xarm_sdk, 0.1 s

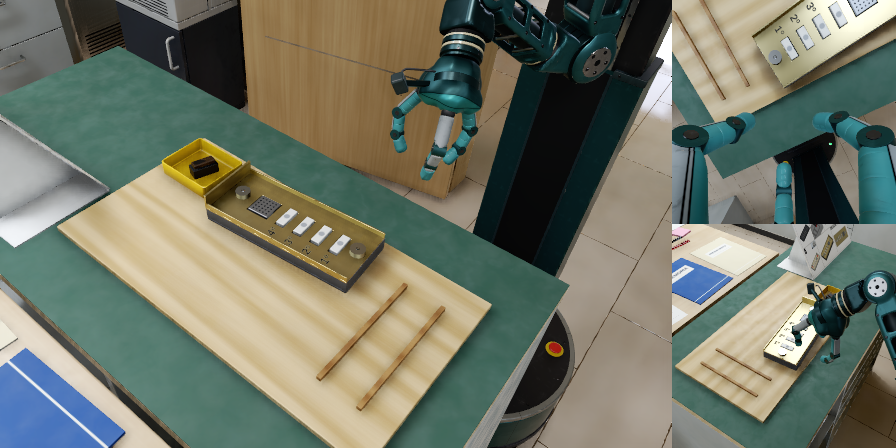R 368 -79 1038, 22 -5 -97, -83 -54 -16, 70, tips 0 -43 152, 37 22 152, -38 22 152. Base. Camera 1028 234 1591, -58 -42 -70, -62 78 4
arm.set_servo_cartesian([368.3, -79.1, 1038.4, -170.6, -9.3, -58.7])
arm.set_gripper_position(403)
arm.move_thumb(0.0, -43.2, 152.5)
arm.move_index(37.4, 21.6, 152.1)
arm.move_middle(-37.7, 21.8, 152.2)
base.move(0.0, 0.0, 0.0)

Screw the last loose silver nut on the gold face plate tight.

arm.set_servo_cartesian([352.0, -75.1, 1048.4, -169.5, -10.5, -61.3])
arm.set_gripper_position(404)
arm.move_thumb(0.0, -43.8, 152.6)
arm.move_index(37.8, 21.6, 152.1)
arm.move_middle(-37.9, 21.6, 152.2)
